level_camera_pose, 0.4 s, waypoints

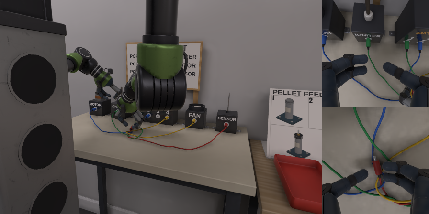R -130 290 851, 7 95 30, 95 3 -30, 24, tips 0 -21 129, 12 20 131, -12 20 131. L -237 186 969, 21 86 47, 93 -2 -38, 26, tips 0 22 130, 12 -21 131, -12 -21 130. Base. Camera 312, 0 22 97, 100 -2 0
R468573463507595530595503470024t500500500i500500500m500500500 L441546492521586547593498462026t500500500i500500500m500500500 B500500500

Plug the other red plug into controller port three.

R468576463507595531595503469024t500500501i500500501m500501500 Lm500501500
